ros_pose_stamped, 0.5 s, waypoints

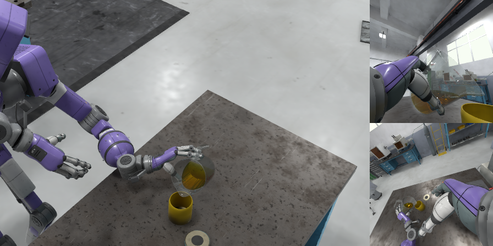R 505 -12 413, 1 79 -61, 95 -21 -25, 96, tips 15 -12 123, 21 106 124, 4 106 125, -13 107 122. L 659 352 127, 88 32 -34, -9 -59 -80, 96, tips 15 13 123, 21 -105 124, 4 -103 125, -13 -98 122. Camera 1284 -637 1471, -40 60 -69, 80 60 5
right_pose: {position: {x: 0.5054, y: -0.0119, z: 0.4125}, orientation: {x: -0.731, y: -0.521, z: -0.261, w: 0.354}}
right_gripper: {position: 0.0960}
right_thumb: {thumb_x: 0.0149, thumb_y: -0.0120, thumb_z: 0.1231}
right_index: {index_x: 0.0211, index_y: 0.1056, index_z: 0.1242}
right_middle: {middle_x: 0.0039, middle_y: 0.1063, middle_z: 0.1253}
right_ring: {ring_x: -0.0126, ring_y: 0.1067, ring_z: 0.1216}
left_pose: {position: {x: 0.6591, y: 0.3523, z: 0.1266}, orientation: {x: -0.774, y: 0.269, z: -0.445, w: 0.362}}
left_gripper: {position: 0.0960}
left_thumb: {thumb_x: 0.0149, thumb_y: 0.0134, thumb_z: 0.1226}
left_index: {index_x: 0.0209, index_y: -0.1046, index_z: 0.1244}
left_middle: {middle_x: 0.0038, middle_y: -0.1025, middle_z: 0.1254}
left_ring: {ring_x: -0.0128, ring_y: -0.0985, ring_z: 0.1217}

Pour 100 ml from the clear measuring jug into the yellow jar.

right_pose: {position: {x: 0.5051, y: -0.0119, z: 0.4126}, orientation: {x: -0.731, y: -0.521, z: -0.261, w: 0.355}}
left_pose: {position: {x: 0.6581, y: 0.3536, z: 0.1322}, orientation: {x: -0.755, y: 0.297, z: -0.434, w: 0.392}}
left_gripper: {position: 0.0874}
left_thumb: {thumb_x: 0.0164, thumb_y: -0.0245, thumb_z: 0.1276}
left_index: {index_x: 0.0207, index_y: -0.0843, index_z: 0.1285}
left_middle: {middle_x: 0.0042, middle_y: -0.0929, middle_z: 0.1260}
left_ring: {ring_x: -0.0127, ring_y: -0.0956, ring_z: 0.1220}
